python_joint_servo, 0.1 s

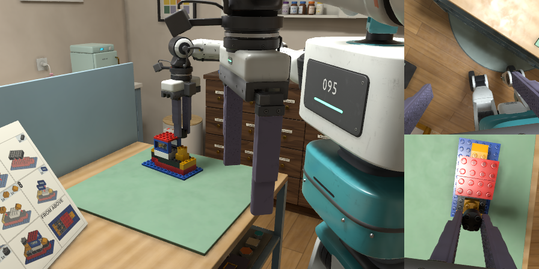R joints 80 93 -74 105 -88 96 60, 349 -509 989, 0 0 -100, -74 -67 0, 30. L joints 125 43 -92 116 123 -98 75, 339 155 1145, 0 0 -100, 0 -100 0, 128. Torso joints 388. Base. Camera 466 572 1354, -16 -93 -33, -99 16 0
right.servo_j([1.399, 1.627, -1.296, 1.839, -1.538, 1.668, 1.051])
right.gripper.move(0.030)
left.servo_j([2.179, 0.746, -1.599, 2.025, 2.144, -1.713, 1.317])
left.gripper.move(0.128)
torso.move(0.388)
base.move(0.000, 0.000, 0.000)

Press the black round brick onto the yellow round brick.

right.servo_j([1.397, 1.625, -1.297, 1.839, -1.538, 1.666, 1.055])
right.gripper.move(0.000)
